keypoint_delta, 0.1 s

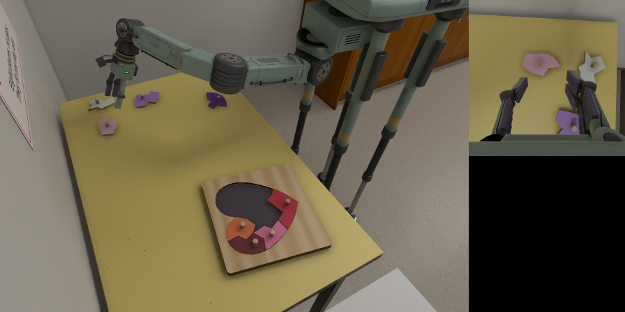R -407 696 934, -37 90 -23, -51 1 86, 70. Base. Camera 794, 1 73 69, 100 -2 0

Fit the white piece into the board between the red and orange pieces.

R459501545498499499496497498 B500500500
